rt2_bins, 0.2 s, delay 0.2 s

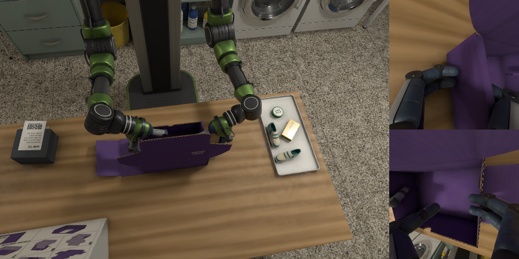R 604 -73 80, 20 35 -92, 6 -94 -34, 47, tips 0 -33 129, 12 32 131, -12 32 131. L 632 119 29, 50 -49 -71, -21 -87 45, 11, tips 0 25 129, 12 -2 129, -12 -4 129. Base. Camera 973 -38 1010, -41 12 -91, 16 98 6

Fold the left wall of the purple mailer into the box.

0 128 128 128 128 128 128 149 128 128 128 128 128 128 128 128 128 128 127 124 128 128 128 255 128 128 127 128 128 128 128 127 131 128 128 128
